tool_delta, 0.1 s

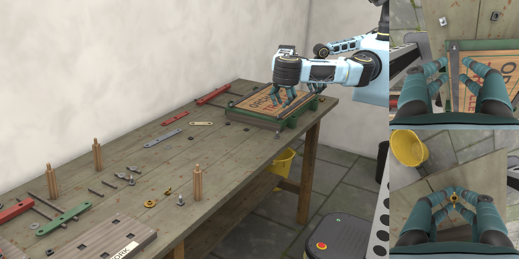R 640 743 2043, 0 100 0, 55 0 -84, 0, tips 18 -7 130, 19 8 131, -19 7 131, -19 -7 130. L 372 646 1637, 0 100 0, -78 0 63, 23, tips 18 22 130, 19 -18 130, -19 -19 130, -19 18 130. Base. Camera 1593, -1 42 91, 100 1 0

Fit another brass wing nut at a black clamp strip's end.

R500500471t500512494i500482490m500482490r500517490 L453496499500500516507t500502500i500494502m500496502r500506502
